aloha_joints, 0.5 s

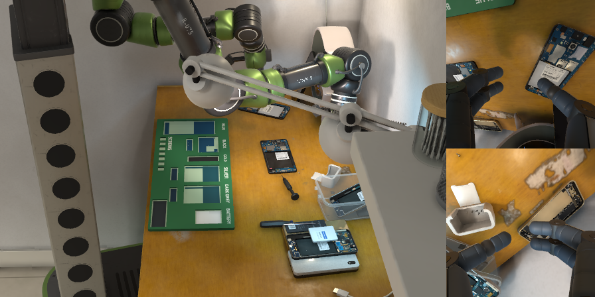R joints -10 16 76 -19 -110 -35, 565 -166 60, 26 9 -96, 70 67 25, 22, tips 0 -20 129, 12 19 130, -12 19 130. L joints -19 -9 106 -27 -85 -95, 434 121 68, 6 -25 -97, 45 87 -20, 46, tips 0 32 145, 12 -31 146, -12 -31 146. Torso joints 678. Base. Camera -116 -1398 1054, 23 78 -58, 96 -28 0
[-0.331, -0.153, 1.850, -0.476, -1.484, -1.653, 0.37, 0.000, 0.032, 0.145, 0.012, -0.031, 0.146, -0.012, -0.031, 0.146, -0.169, 0.274, 1.333, -0.336, -1.916, -0.603, 0.17, 0.000, -0.020, 0.129, 0.012, 0.019, 0.130, -0.012, 0.019, 0.130, 0.678, 0.000, 0.000, 0.000]

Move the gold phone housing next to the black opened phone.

[-0.331, -0.154, 1.852, -0.476, -1.484, -1.652, 0.37, 0.000, 0.033, 0.145, 0.012, -0.032, 0.146, -0.012, -0.031, 0.146, -0.242, 0.528, 0.849, -0.711, -1.698, -1.082, 0.17, 0.000, -0.020, 0.130, 0.012, 0.019, 0.130, -0.012, 0.019, 0.130, 0.678, 0.000, 0.000, 0.000]
